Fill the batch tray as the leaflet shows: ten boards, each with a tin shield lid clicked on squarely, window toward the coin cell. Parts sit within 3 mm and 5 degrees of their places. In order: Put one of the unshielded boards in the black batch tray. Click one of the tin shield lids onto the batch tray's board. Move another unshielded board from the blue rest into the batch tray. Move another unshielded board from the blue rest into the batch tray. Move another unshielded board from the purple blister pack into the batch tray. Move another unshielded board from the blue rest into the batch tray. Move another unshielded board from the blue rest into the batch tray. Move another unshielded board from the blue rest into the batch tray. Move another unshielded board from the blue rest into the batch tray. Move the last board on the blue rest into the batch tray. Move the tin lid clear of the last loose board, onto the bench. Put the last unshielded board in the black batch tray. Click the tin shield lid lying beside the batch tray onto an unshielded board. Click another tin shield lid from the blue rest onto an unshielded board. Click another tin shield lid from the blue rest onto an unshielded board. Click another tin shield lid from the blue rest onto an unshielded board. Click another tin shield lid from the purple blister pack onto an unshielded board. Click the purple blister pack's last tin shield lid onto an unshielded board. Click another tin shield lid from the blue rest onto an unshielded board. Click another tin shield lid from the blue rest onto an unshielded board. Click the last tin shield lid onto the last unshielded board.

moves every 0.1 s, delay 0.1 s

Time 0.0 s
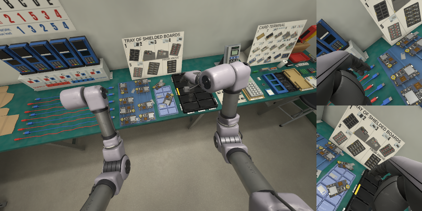C562 R535615334500600500480500598096t515488623i526605624m505606625r484606622l460602603e576629274 L426633328500600500520500402096t515512623i526395624m505394625r484394622l460398603e457634248 E489563

hold
B500499502
B500497508
B499494517
B499491526
B499488534
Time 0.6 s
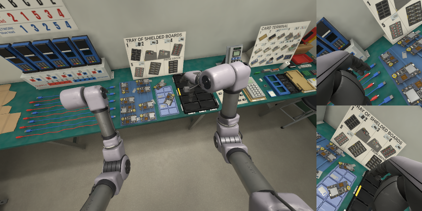C562 R533615334500600500478500598096t515488623i526605624m505606625r484606622l460602603e575629276 L425633327500600500522500402096t515512623i526395624m505394625r484394622l460398603e457634246 E489563

B498486542
B498483549
B498481555
B498479562
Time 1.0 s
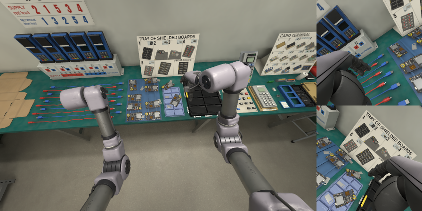C563 R531618334500600500476500597096t515488623i526605624m505606625r484606622l460602603e574632278 L423635325500600500524500403096t515512623i526395624m505394625r484394622l460398603e457636244 E489563

B498477567
B499475570
B499474574
B498473578
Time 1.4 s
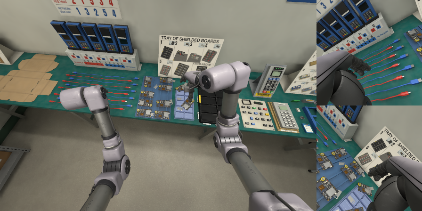C563 R531613333500600500476500597096t515488623i526605624m505606625r484606622l460602603e574627277 L423631322500600500524500403096t515512623i526395624m505394625r484394622l460398603e457632242 E489563

B498473581
B498471584
B498471584
B498472582
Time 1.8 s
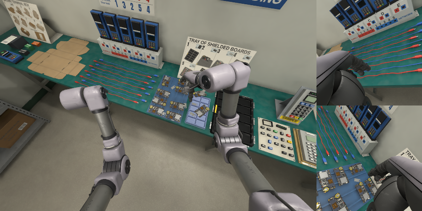C562 R529615338500600500473500596096t515488623i526605624m505606625r484606622l460602603e573629284 L421632325500600500527500404096t515512623i526395624m505394625r484394622l460398603e458633245 E489563

B498472580
B498472581
B498473577
B499475572
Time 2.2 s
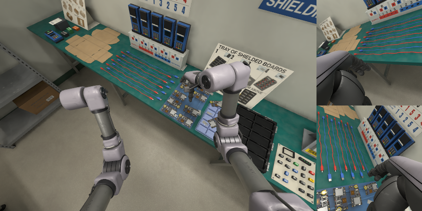C562 R530614338500600500473500596096t515488623i526605624m505606625r484606622l460602603e573629283 L422632325500600500527500404096t515512623i526395624m505394625r484394622l460398603e458634245 E489563

B499476568
B498478564
B498480558
B498483551
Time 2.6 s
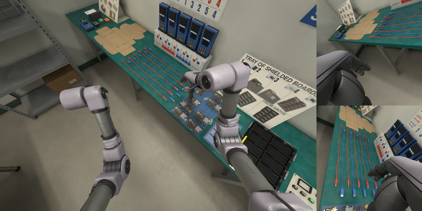C563 R532619332500600500476500597096t515488623i526605624m505606625r484606622l460602603e575633275 L424636322500600500524500403096t515512623i526395624m505394625r484394622l460398603e458638241 E489563

B499485543
B499488536
B499491528
B499493520
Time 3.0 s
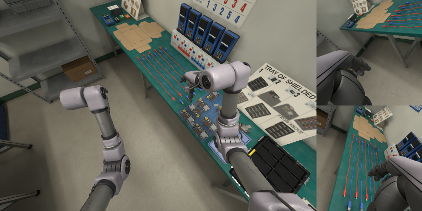C563 R534618331500600500478500598096t515488623i526605624m505606625r484606622l460602603e576633273 L426636324500600500522500402096t515512623i526395624m505394625r484394622l460398603e458638243 E489563

B499496511
hold
hold
hold
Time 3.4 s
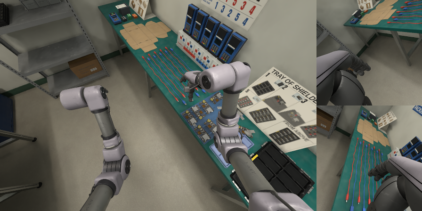C563 R536619331500600500480500598096t515488623i526605624m505606625r484606622l460602603e577633271 L428637325500600500520500402096t515512623i526395624m505394625r484394622l460398603e458638245 E489563

hold
hold
R500498500 L500498500
R500493500e500493500 L500493500e500493500
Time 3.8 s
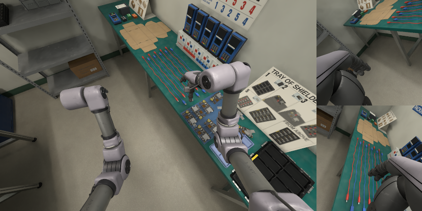C563 R536618331500600500480500598096t515488623i526605624m505606625r484606622l460602603e577632271 L428636325500600500520500402096t515512623i526395624m505394625r484394622l460398603e458637245 E489563

R500486500e500486499 L500486500e500486499
R500480500e500480500 L500480500e500480499
R500477500e499478502 L500477500e500478501
R500473500e499476504 L500473500e499477503
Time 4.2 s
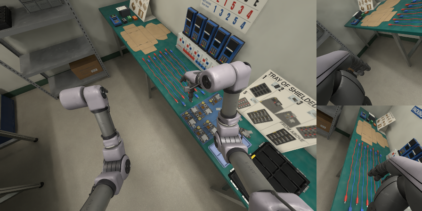C563 R533613333500600500480500598096t515488623i526605624m505606625r484606622l460602603e574628274 L425631327500600500520500402096t515512623i526395624m505394625r484394622l460398603e455633247 E489563

R500476501e499478503 L500476501e500478502
R500479500e500479501 L500479500e500479500
R500482500e500481498 L500482499e500481499
R500481500e500480499 L500481499e500480499
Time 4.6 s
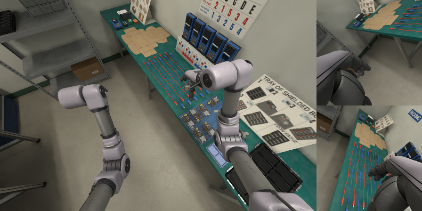C563 R534612333500600500480500598096t515488623i526605624m505606625r484606622l460602603e575627274 L426630327500600500520500402096t515512623i526395624m505394625r484394622l460398603e456632248 E489563

R500479500e500479500 L500480500e500479500
R500479500e500480500 L500480501e500480500
R500480500e500480500 L500480500e500480500
R500480500e500480500 L500479500e500479500
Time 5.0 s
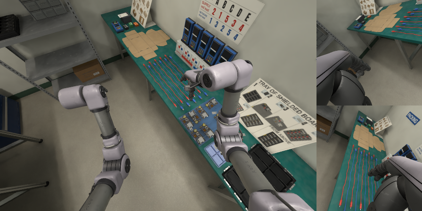C563 R533618333500600500479500598096t515488623i526605624m505606625r484606622l460602603e575633276 L425636327500600500521500402096t515512623i526395624m505394625r484394622l460398603e456638247 E489563

R500481500e500480499 L500480500e500480499
R500480500e500480499 L500480500e500480499
R500479500e500479500 L500480500e500479500
R500480500e500480500 L500480500e500480500
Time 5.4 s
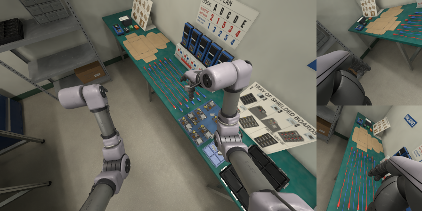C562 R536613333500600500480500598096t515488623i526605624m505606625r484606622l460602603e577628274 L428631327500600500520500402096t515512623i526395624m505394625r484394622l460398603e458633248 E489563

R500481500e500481499 L500481500e500480499
R500486500e501483496 L500486500e500482497
R500491500e501488496 L500491500e500487497
hold
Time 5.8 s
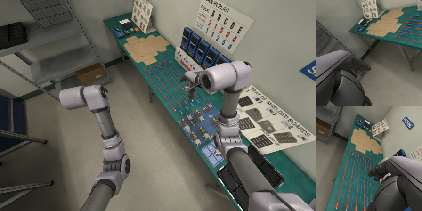C563 R538615332500600500481500598096t515488623i526605624m505606625r484606622l460602603e578629272 L429633328500600500519500402096t515512623i526395624m505394625r484394622l460398603e459634247 E489563

hold
hold
hold
hold
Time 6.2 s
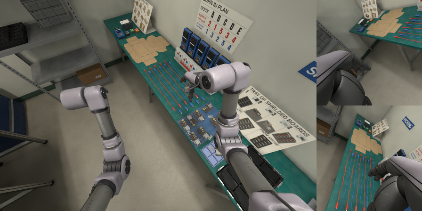C563 R535616333500600500480500598096t515488623i526605624m505606625r484606622l460602603e576630273 L427634328500600500520500402096t515512623i526395624m505394625r484394622l460398603e458635247 E489563

E495500
E477501
E448503
E414505
E383506
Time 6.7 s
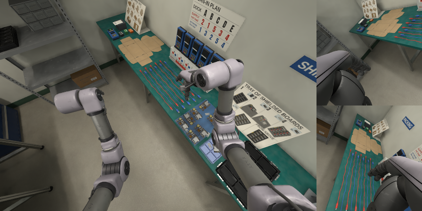C563 R530616335500600500475500597096t515488623i526605624m505606625r484606622l460602603e574630277 L423634324500600500525500403096t515512623i526395624m505394625r484394622l460398603e457635245 E482563

E362507
E354507
E358507
E376506
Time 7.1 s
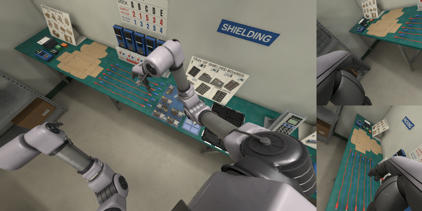C564 R473615341500600500432500574096t515488623i526605624m505606625r484606622l460602603e539629311 L383633280500600500568500426096t515512623i526395624m505394625r484394622l460398603e451634227 E449565

E402505
E438503
hold
hold
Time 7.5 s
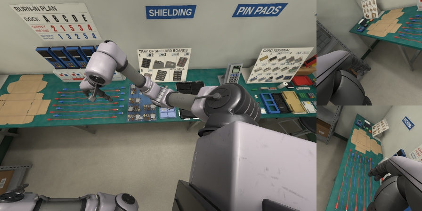C566 R431616314500600500405500531096t515488623i526605624m505606625r484606622l460602603e503630321 L383634217500600500595500469096t515512623i526395624m505394625r484394622l460398603e468635204 E425566

hold
hold
hold
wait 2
B498507500
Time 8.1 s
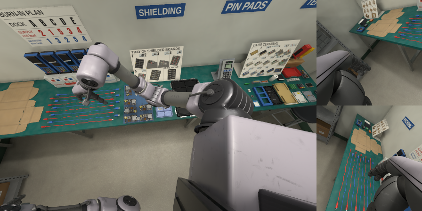C566 R426616309500600500403500524096t515488623i526605624m505606625r484606622l460602603e497630321 L384634209500600500597500476096t515512623i526395624m505394625r484394622l460398603e470635202 E424566

B493521501
B488534501
B486541502
B487538501
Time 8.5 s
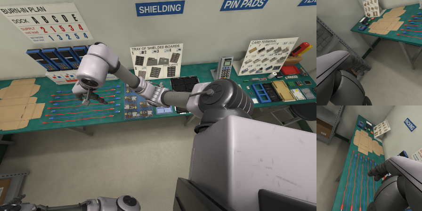C565 R428614305500600500403500523096t515488623i526605624m505606625r484606622l460602603e499628317 L387632205500600500597500477096t515512623i526395624m505394625r484394622l460398603e472633198 E424566

B491526501
hold
hold
hold
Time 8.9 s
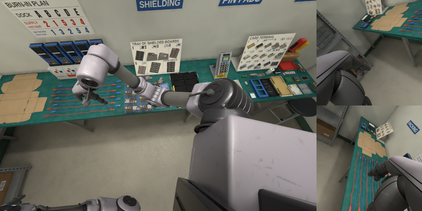C566 R426617310500600500403500525096t515488623i526605624m505606625r484606622l460602603e497631320 L383635210500600500597500475096t515512623i526395624m505394625r484394622l460398603e469635202 E424566

R500500499
hold
hold
hold
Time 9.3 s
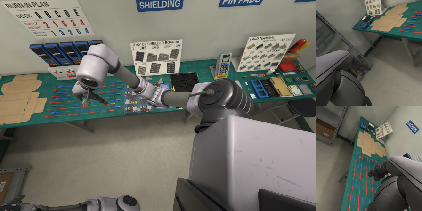C566 R426617309500600500403500525096t515488623i526605624m505606625r484606622l460602603e497631320 L383635209500600500597500475096t515512623i526395624m505394625r484394622l460398603e469636201 E424566

R500504500e500503500 L500503500e500503500
R500511500e500511500 L500511500e500510500
R500517500e500517500 L500517500e500517500
R500518500e499518500 L500518500e499519500
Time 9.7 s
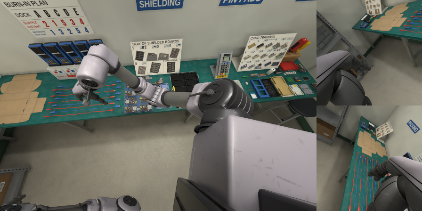C565 R425616310500600500403500524096t515488623i526605624m505606625r484606622l460602603e496629322 L383634210500600500597500476096t515512623i526395624m505394625r484394622l460398603e469634203 E424566

R500512500e499513500 L500512500e499514500
R500505500 L500505500
hold
R500500500
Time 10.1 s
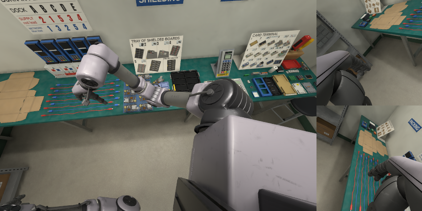C566 R424610307500600500403500525096t515488623i526605624m505606625r484606622l460602603e495625318 L381628207500600500597500475096t515512623i526395624m505394625r484394622l460398603e467629200 E424566

hold
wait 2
Rm500490500r500497501
Rm500466493r502477499l503488505
Rm500445471r505443480l509458503
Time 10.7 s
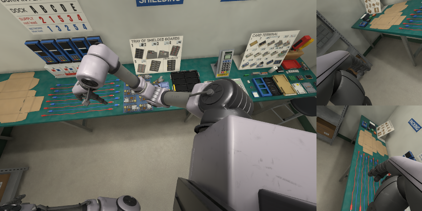C566 R424611307500600500403500525095t515488623i526605624m505592624r485598623l461599605e496625318 L381629207500600500597500475096t515512623i526395624m505394625r484394622l460398603e467630200 E424566

Ri500499500m500452457r504441455l512439479
Rm500474462r502463450l509453455
Rl503480457
Ri500501500m500498493
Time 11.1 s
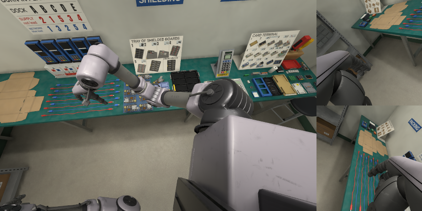C566 R424611307500600500403500525071t515488623i526604625m505543579r489539572l473537567e495625318 L381629207500600500597500475096t515512623i526395624m505394625r484394622l460398603e467630200 E424566

Rm500500495r500500495l500500493
Rr500501496l500500497
R500500499
R499500498498501501500
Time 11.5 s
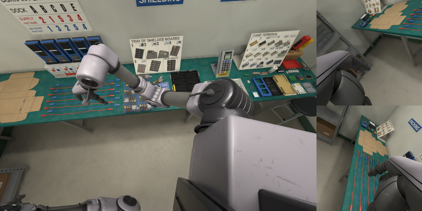C566 R424611307500600500403500525071t515488623i526605625m505544574r489540566l473537560e495625318 L381629207500600500597500475096t515512623i526395624m505394625r484394622l460398603e467630200 E424566

R497500495496501503500
R496501493494501505500
R496501491492502505500
R495500489489503506500
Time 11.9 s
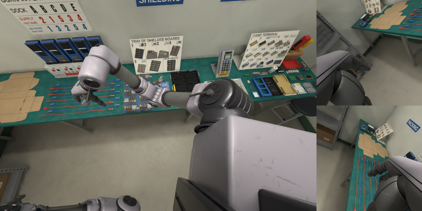C566 R422611304494599492404497527071t515488623i526605625m505544574r489540566l473537560e497626318 L382629207500600500597500475096t515512623i526395624m505394625r484394622l460398603e467630200 E424566

R494498486486504507500
R494497483484504508500
R495496481481504509500
R496494479478504509500
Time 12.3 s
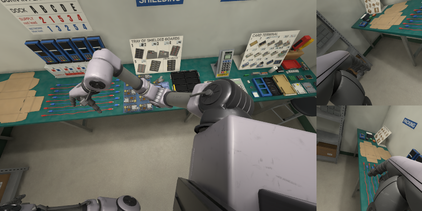C566 R419609296481593469406493534071t515488623i526605625m505544574r489540566l473537560e501628319 L381629207500600500597500475096t515512623i526395624m505394625r484394622l460398603e467630200 E424566

R497491477474505508500
R498487476470505507500
R500484476466506506500
R503480478462506505500
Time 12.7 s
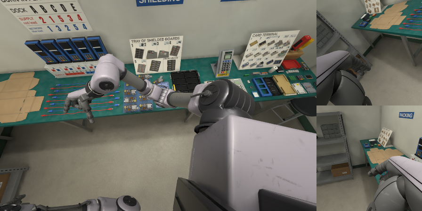C566 R418603284469570436410500543071t515488623i526605625m505544574r489540566l473537560e507631319 L381629207500600500597500475096t515512623i526395624m505394625r484394622l460398603e467630200 E424566

R505476480458505503500
R507472485455505501500
R509468490451505498500
R511466497447504496500
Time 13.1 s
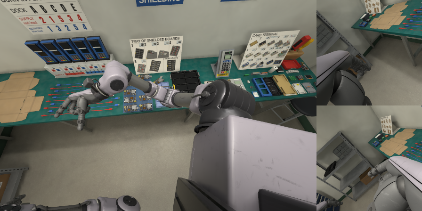C566 R420589276461516409414528542071t515488623i526605625m505543574r489540566l473537560e516634321 L381629207500600500597500475096t515512623i526395624m505394625r484394622l460398603e467630200 E424566

R511465505445502494500
R511465514442501491500
R510468524440500489500
R509471533438500488500
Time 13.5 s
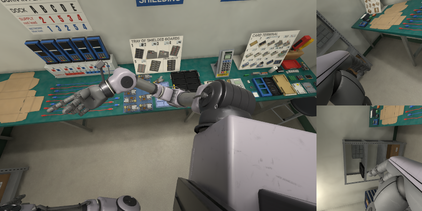C566 R425572282456448427420560505071t515488623i526605625m505543574r489540566l473537560e525636322 L381629207500600500597500475096t515512623i526395624m505394625r484394622l460398603e467630200 E424566

R508476541435499488500
R508482546433498489500
R508490551431497491500
R510498555430497494500
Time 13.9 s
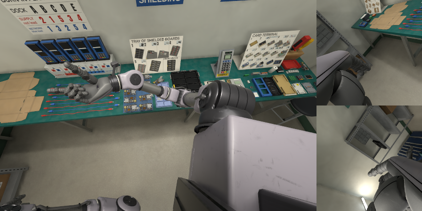C566 R428562305445417498432547444071t515488623i526605625m505543574r489540566l473537560e535638321 L381629207500600500597500475096t515512623i526395624m505394625r484394622l460398603e467630200 E424566

R512508556429498496500
R513518554430498498500
R515529552430499501500e517510478
R517539547431500504500e517510476
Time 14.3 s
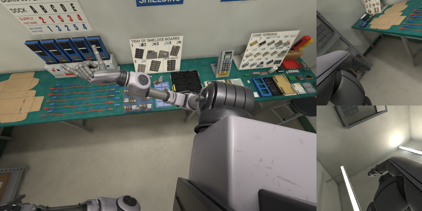C566 R433571332440457568436475428071t515488623i526605625m505543574r489540566l473537560e544640315 L381629207500600500597500475096t515512623i526395624m505394625r484394622l460398603e467630200 E424566

R519548541432503505500e517509477
R522555538433506507500e517507478
R524559531439510507500
R526561524446514506500
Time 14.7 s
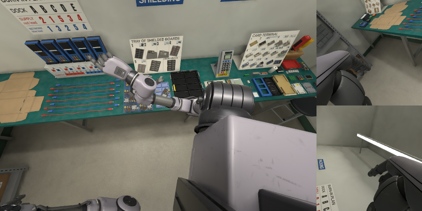C566 R442596348446528579438423485071t515488623i526605625m505543574r489540566l473537560e552643309 L381629207500600500597500475096t515512623i526395624m505394625r484394622l460398603e467630200 E424566

R529561519452518503500
R532559513458520501500
R534557507463521499500
R535553502467522498500
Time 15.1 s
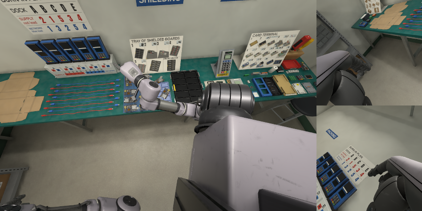C566 R456623353463573558446432550071t515488623i526605625m505543574r489540566l473537560e558644302 L381629207500600500597500475096t515512623i526395624m505394625r484394622l460398603e467630200 E424566

R534548497471521497500
R534544493474520496500
R534540490477520495500
R533535488479519494500
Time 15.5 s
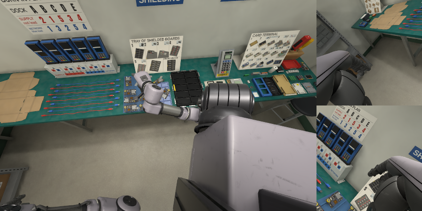C566 R472644350480592533466462586071t515488623i526605625m505543574r489540566l473537560e562644296 L382629207500600500597500475096t515512623i526395624m505394625r484394622l460398603e467630200 E424566

R530530486482518494500
R528525486485516495500
R526521486486514495500
R523517487488513495500
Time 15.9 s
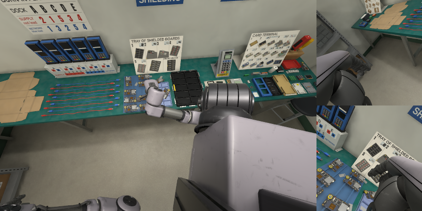C566 R485656343492599512486487598071t515488623i526605625m505543574r489540566l473537560e564644292 L381629207500600500597500475096t515512623i526395624m505394625r484394622l460398603e467630200 E424566

R519514489491511495500
R516511490493508495500
R513508492494506496500
R508505495496505498500
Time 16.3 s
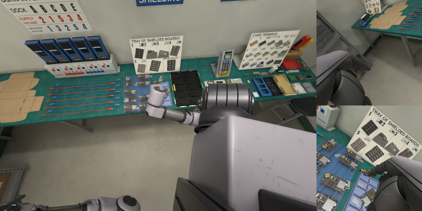C566 R492661338499600501499499600071t515488623i526605625m505543574r489540566l473537560e565644290 L382629207500600500597500475096t515512623i526395624m505394625r484394622l460398603e467630200 E424566

R504503497498503499500
R502501498499501499500
hold
hold
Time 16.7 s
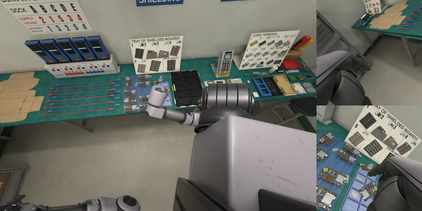C566 R493662337500600499502501600071t515488623i526605625m505543574r489540566l473537560e565644289 L381629207500600500597500475096t515512623i526395624m505394625r484394622l460398603e467630200 E424566

hold
R498505500t500503501i500497501 L506500495
R496511501t500506501i499494501 L514501488
R492517501t500509501i499491501 L522508480
R487520501t500510500i499490500 L528515475
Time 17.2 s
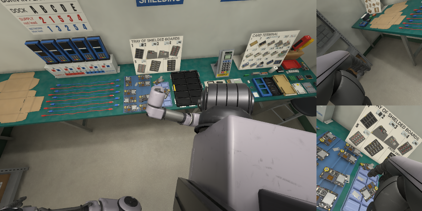C566 R492665337500600499502501600064t515492624i525600626m505543574r489540566l473537560e564645288 L385629204499600500597501475096t515512623i526395624m505394625r484394622l460398603e471633197 E424566

R482524502t500510499i499490498 L532520472
R479527502t500510494i499490494 L532521472
R479528503t500511489i499490489 L532523472
R479529503t500510486i499491487 L532524471
